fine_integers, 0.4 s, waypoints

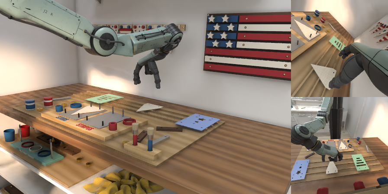R 724 251 142, 8 7 -99, -42 91 3, 104, tips 20 -5 149, 31 118 150, 8 118 150, -13 48 80. Base. Camera 159 -825 380, 45 86 -24, 89 -45 2
72376,25103,14228,-6458,29810,772,10379,1997,-510,14871,3061,11797,14999,841,11763,14994,-1330,4836,7951,0,0,0

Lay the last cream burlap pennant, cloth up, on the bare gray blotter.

73678,24987,14594,-6423,29725,742,10406,1937,-581,14872,3052,11719,15003,838,11687,14991,-1329,4839,7937,-4,0,0
